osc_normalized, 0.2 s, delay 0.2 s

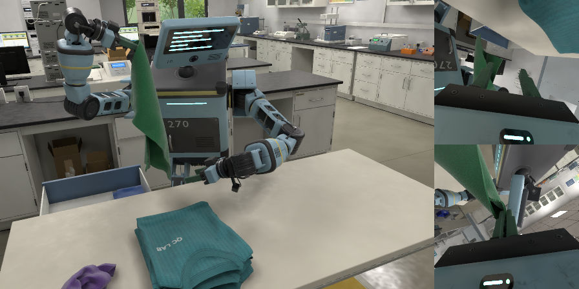R 339 -145 1396, -53 72 -44, -84 -39 37, 3. L 505 60 967, -39 -83 -40, 90 -43 -1, 56. Base. Camera 1576 210 1516, -93 -6 -37, -5 100 -3

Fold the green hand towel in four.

[-0.001, 0.000, 0.000, 0.097, -0.151, 0.071, 0.97, 0.000, 0.000, 0.000, 0.000, 0.000, 0.000, -0.02, 0.000, 0.000, 0.000]
